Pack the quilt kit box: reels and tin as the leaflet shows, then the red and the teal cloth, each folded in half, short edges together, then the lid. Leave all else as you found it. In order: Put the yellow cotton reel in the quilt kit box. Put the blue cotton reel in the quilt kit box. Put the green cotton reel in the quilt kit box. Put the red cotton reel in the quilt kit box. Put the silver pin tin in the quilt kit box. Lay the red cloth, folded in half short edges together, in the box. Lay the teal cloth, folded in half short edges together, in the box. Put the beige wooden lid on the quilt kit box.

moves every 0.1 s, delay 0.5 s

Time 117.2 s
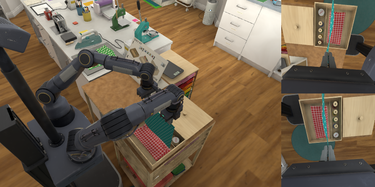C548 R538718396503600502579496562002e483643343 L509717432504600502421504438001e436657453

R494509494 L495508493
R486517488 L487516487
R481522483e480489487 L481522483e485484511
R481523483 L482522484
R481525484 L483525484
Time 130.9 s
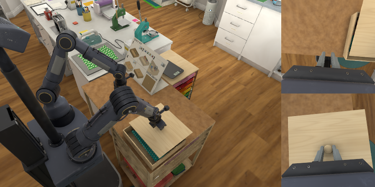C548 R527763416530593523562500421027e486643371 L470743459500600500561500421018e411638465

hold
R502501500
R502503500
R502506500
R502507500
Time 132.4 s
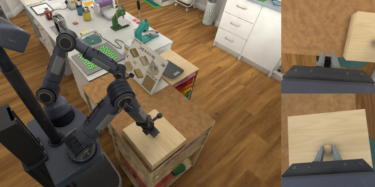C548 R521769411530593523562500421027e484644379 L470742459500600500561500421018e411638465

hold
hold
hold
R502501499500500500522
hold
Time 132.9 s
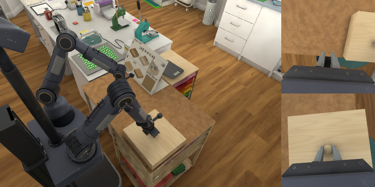C548 R521769411529593523562500421027e484644379 L470743459500600500561500421018e411638465

hold
hold
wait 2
R501498499
R498488496
R493477493
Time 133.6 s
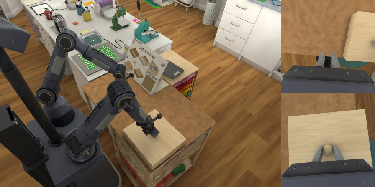C548 R521769411530593523561500421049e484644379 L470742459500600500561500421018e411638465

R489468489
R485463486
R482463484
R481465483
R480465482
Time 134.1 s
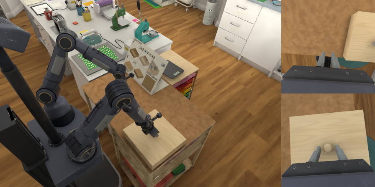C548 R519764409530593523561500421049e481640374 L470743459500600500561500421018e411638465

R481469483
R484474485
R490483490
R497493495
hold
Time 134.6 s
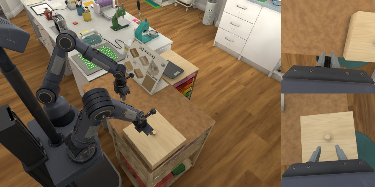C548 R509745401530593523561500421049e463630351 L470742459500600500561500421018e411638465

hold
hold
hold
hold
R502500500
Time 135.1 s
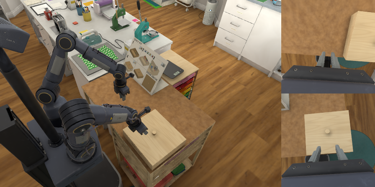C548 R503737397530593523562500421049e453628341 L470743459500600500561500421018e411638465

hold
hold
hold
R503501499
hold
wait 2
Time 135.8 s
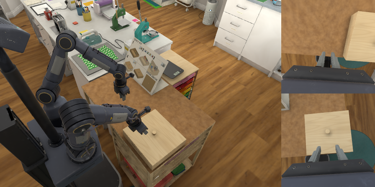C548 R503737397530593523561500421049e453628341 L470742459500600500561500421018e411638465

hold
hold
hold
hold
hold
hold
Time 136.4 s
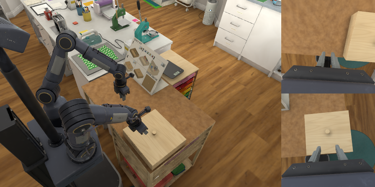C548 R503737397530593523561500421049e453628341 L470742459500600500561500421018e411638465

hold
hold
hold
hold
hold
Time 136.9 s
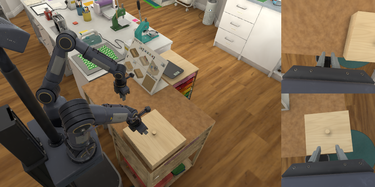C548 R503737397530593523561500421049e453628341 L470742459500600500561500421018e411638465

done
